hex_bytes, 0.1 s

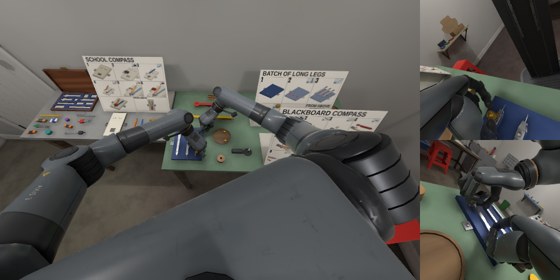R -22 675 434, -13 99 -8, -85 -15 -51, 0, tips 35 77 94, 30 110 121, 6 40 65, -13 37 60. L -64 672 297, -1 100 1, -83 -1 55, 8, tips 17 -29 108, 26 -64 109, 6 -43 75, -13 -41 66. Base. Head -24 61. Camera 696, 0 88 48, 100 0 0

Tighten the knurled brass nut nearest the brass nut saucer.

800800800800800800FF48008008008008008008008008008008008007FE7ED802807805A8CE95800800800800800800800800800800800800800800800800800
